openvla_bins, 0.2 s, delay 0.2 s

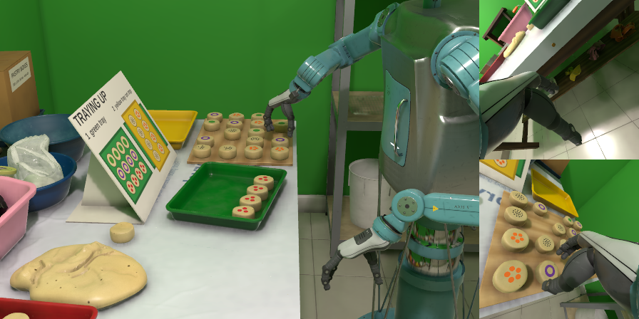R 121 -90 1745, 1 92 39, -72 -26 64, 64, tips 15 7 125, 21 86 125, 4 86 125. L 253 271 1286, 1 92 39, 100 -3 3, 96, tips 15 12 123, 21 -106 124, 4 -106 125. Base. Camera 1449, -1 -92 -39

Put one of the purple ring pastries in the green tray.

128 129 128 128 128 128 170 128 128 128 128 128 128 128 128 128 128 128 128 128 128 128 255 128 128 128 128 128 128 128 128 128 128 128 128
